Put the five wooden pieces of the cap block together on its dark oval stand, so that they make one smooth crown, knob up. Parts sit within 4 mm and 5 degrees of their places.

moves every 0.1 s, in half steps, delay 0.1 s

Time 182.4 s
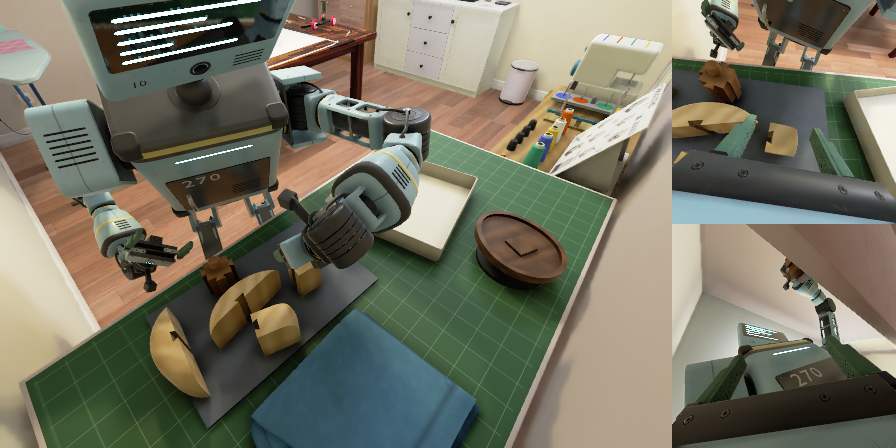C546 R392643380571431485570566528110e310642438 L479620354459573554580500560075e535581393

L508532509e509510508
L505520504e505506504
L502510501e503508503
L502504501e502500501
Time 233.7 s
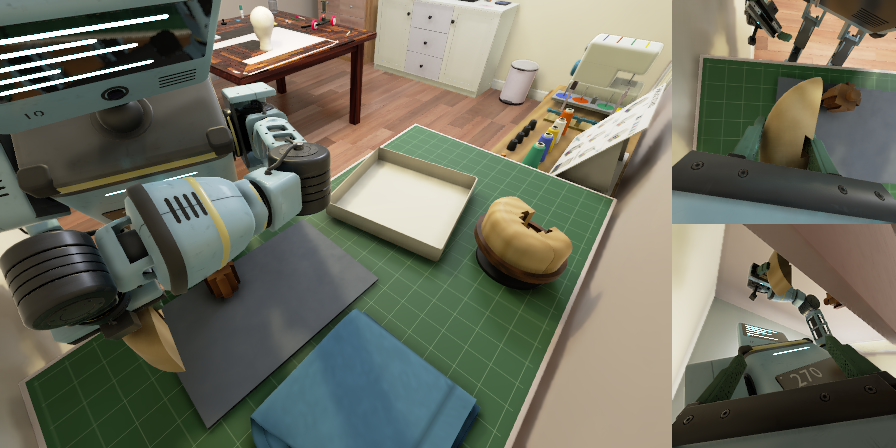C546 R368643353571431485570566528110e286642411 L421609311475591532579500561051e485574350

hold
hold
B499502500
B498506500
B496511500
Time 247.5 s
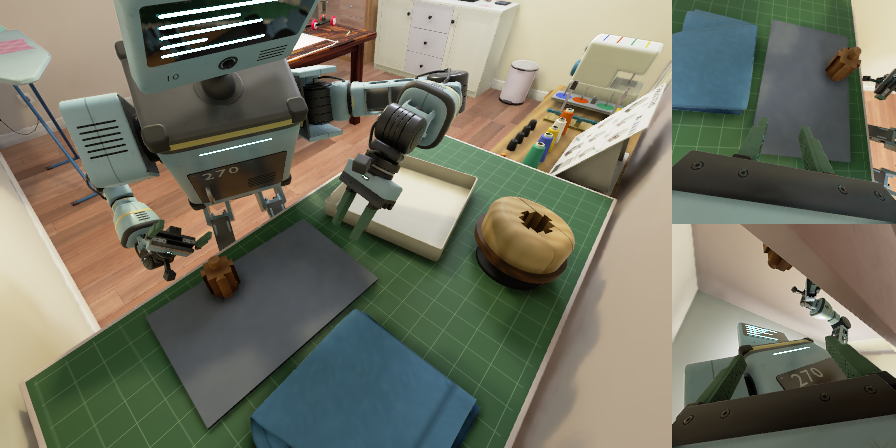C546 R402643389571431485570566528110e320642447 L497612357452581467442499582044e566578436

L391506491496536505500e471500422
L393508492498536506500e463502418
L394506491498534506500
L394508491498536506500
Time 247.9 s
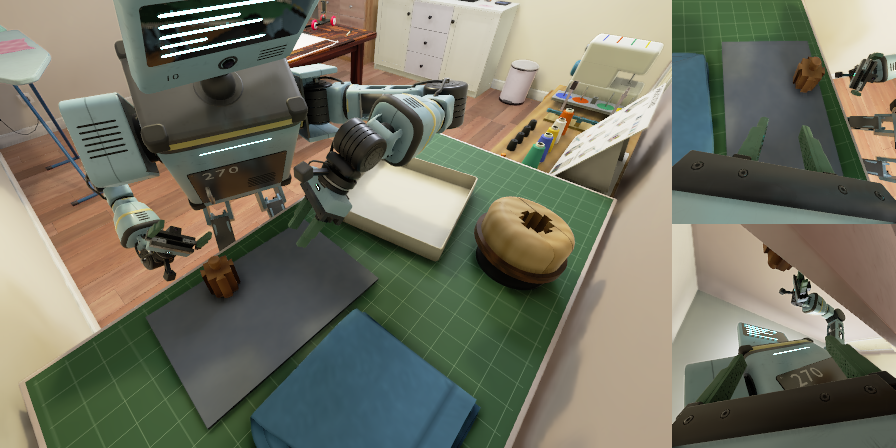C546 R402643389571431485570566528110e320642447 L476614355443579478463499593044e560578423

L393508492498536506500
L394510494498534506500
L398508492499530504500e431508426
L408512492500522503500
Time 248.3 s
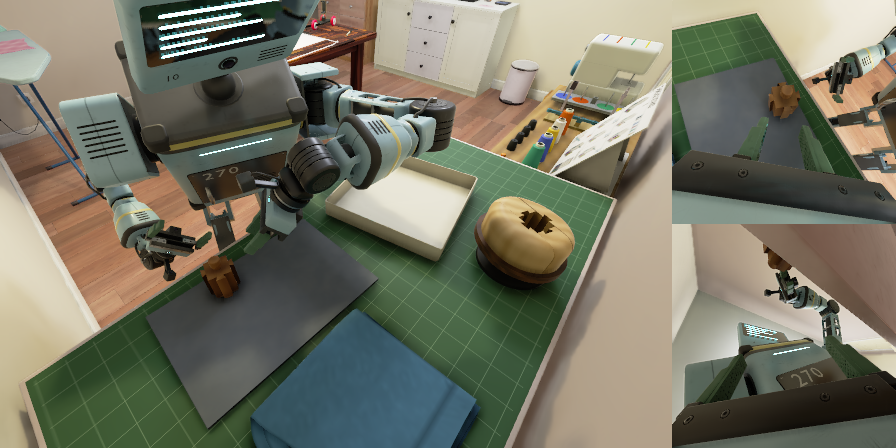C546 R402643389571431485570566528110e320642447 L453616353436577494490500599044e548581404

L423518494500512503500
L450522495500506503500
L473516496
L488510498
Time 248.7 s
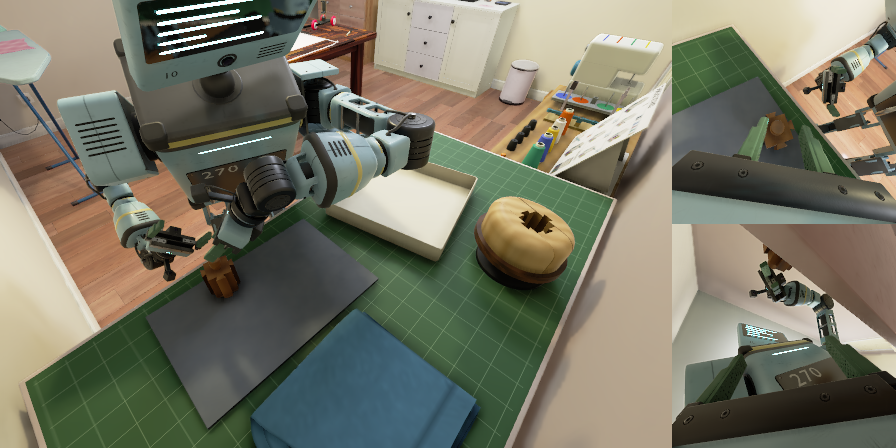C546 R402643389571431485570566528110e320641447 L435620351434575502502499600044e535584393

L497504500
hold
L500500500
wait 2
L500514497
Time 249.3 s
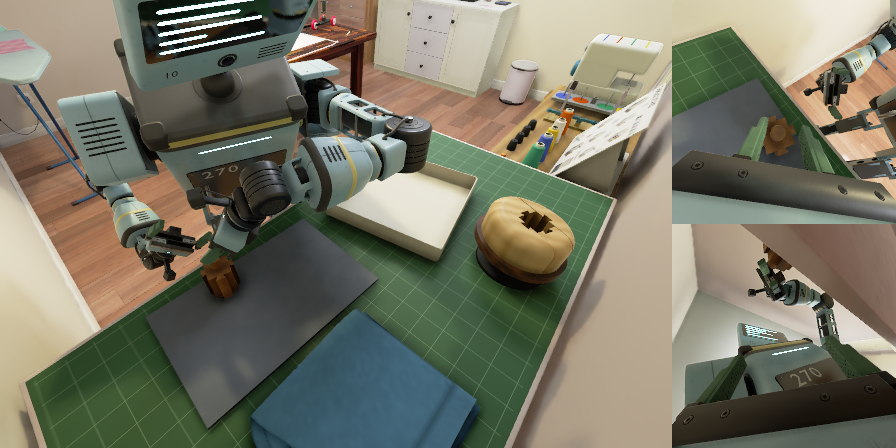C546 R402643389571431485570566528110e320641447 L434621351434575502502499600044e535584392

L500528497
L500534497
L500534497
L498528499
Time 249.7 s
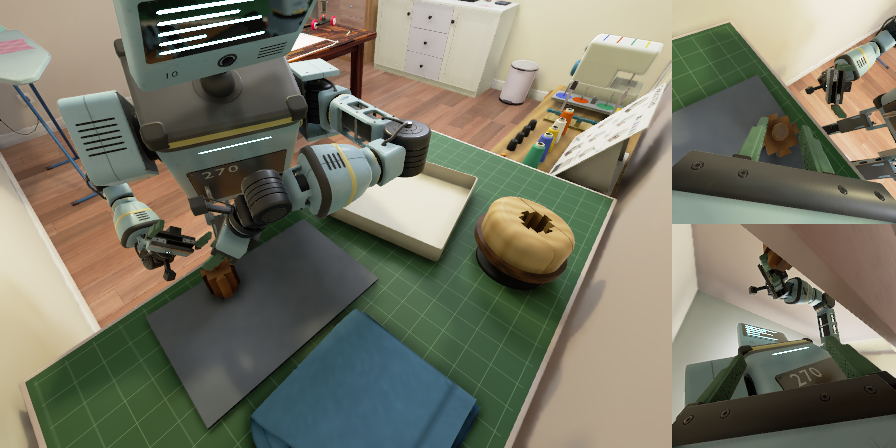C546 R402643389571431485570566528110e320641447 L434625351434575502502499600044e535587392

L500518500
L500510500
hold
hold
